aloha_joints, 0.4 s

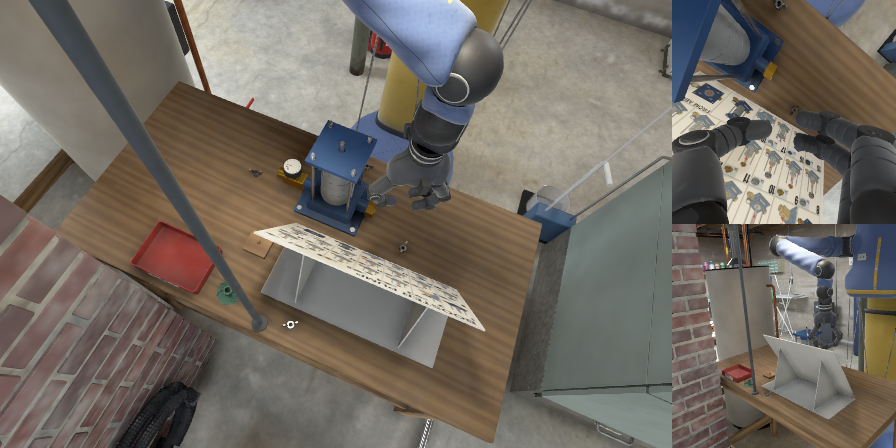R joints 93 11 -111 93 -69 2 53, 730 82 191, -1 0 -100, -48 88 0, 26, tips 0 -26 159, 15 22 160, -15 23 160. Torso joints 882. Base. Camera 1148 63 900, -40 -11 -91, -39 92 6
[1.623, 0.185, -1.942, 1.626, -1.211, 0.037, 0.933, 0.17, 0.000, -0.026, 0.159, 0.015, 0.022, 0.160, -0.015, 0.023, 0.160, 0.882, 0.000, 0.000, 0.000]

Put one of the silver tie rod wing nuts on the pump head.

[1.514, 0.143, -1.934, 1.522, -1.189, -0.037, 1.192, 0.16, 0.000, -0.024, 0.159, 0.015, 0.023, 0.160, -0.015, 0.023, 0.161, 0.883, 0.000, 0.000, 0.000]
